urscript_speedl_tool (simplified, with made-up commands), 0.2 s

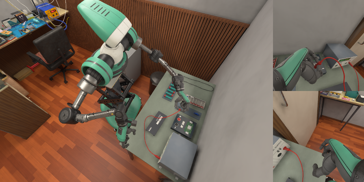R -42 811 196, 49 87 -3, -51 26 -82, 37, tips 15 11 114, 15 83 114, 6 44 74, -10 40 66, -22 39 59. L 278 803 380, -41 62 -66, -84 2 55, 1, tips 18 -35 106, 18 -58 108, 6 -45 63, -10 -43 56, -22 -42 50. Base. Camera 945, -1 83 56, 100 2 0

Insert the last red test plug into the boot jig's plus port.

right: speedl(in_tool([0.000, 0.000, 0.000, 0.00, 0.00, 0.00]), a=5)
right: rq_move(156)
right: set_thumb([0.000, 0.000, 0.000])
right: set_index([0.000, 0.000, 0.000])
right: set_middle([0.000, 0.000, 0.000])
right: set_ring([0.000, 0.000, 0.000])
right: set_little([0.000, 0.000, 0.000])
left: speedl(in_tool([-0.122, -0.087, 0.098, 0.04, 0.53, -0.07]), a=5)
left: rq_move(255)
left: set_thumb([0.000, 0.000, 0.000])
left: set_index([0.000, 0.000, 0.000])
left: set_middle([0.000, 0.000, 0.000])
left: set_ring([0.000, 0.000, 0.000])
left: set_little([0.000, 0.000, 0.000])
set_base([0.000, 0.000, 0.00])
